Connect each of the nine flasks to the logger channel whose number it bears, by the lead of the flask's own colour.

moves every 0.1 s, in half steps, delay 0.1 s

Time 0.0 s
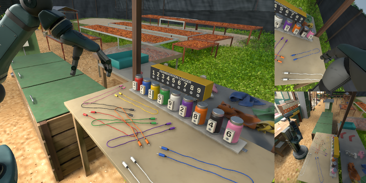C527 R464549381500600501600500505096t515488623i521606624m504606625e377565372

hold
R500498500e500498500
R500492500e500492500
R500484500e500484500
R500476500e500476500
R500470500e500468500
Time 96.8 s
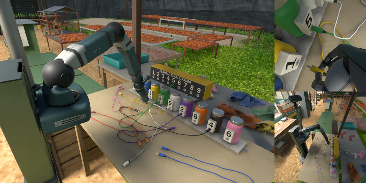C527 R516658526496563578540572444000t518535606i518557608m506540564e474529464

R509508506
hold
R500500500
hold
hold
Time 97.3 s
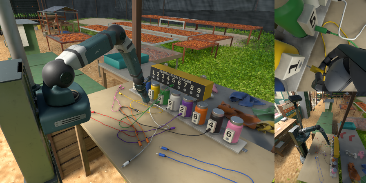C527 R517659528496563578541572444000t518535606i518557608m506540564e476532464

R500498500496496501500
R501498502494494502500
R502498503492494503500
R502498503494494502500
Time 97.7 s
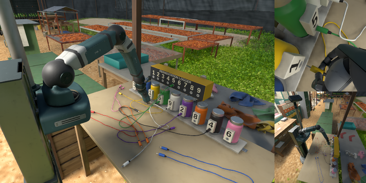C527 R518659528493566575542570442000t518535606i518557608m506540564e476533464

R503500505496496501500
R506500505
R507500507
R509500506
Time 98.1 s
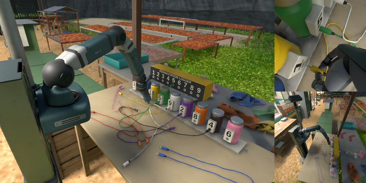C527 R519659529491567574542570442000t518535606i518557608m506540564e476534464

R509500506
R506500505
R506498505
R507498507
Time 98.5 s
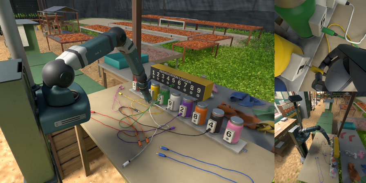C527 R520659530491567574542570442000t518535606i518557608m506540564e476535465

R506500505
hold
hold
R504502502
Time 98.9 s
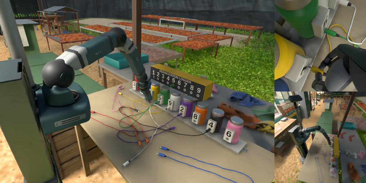C527 R521659531491567574543570442000t518535606i518557608m506540564e477535465

R508502504
R509500506
R511500509
R513500511500502500500
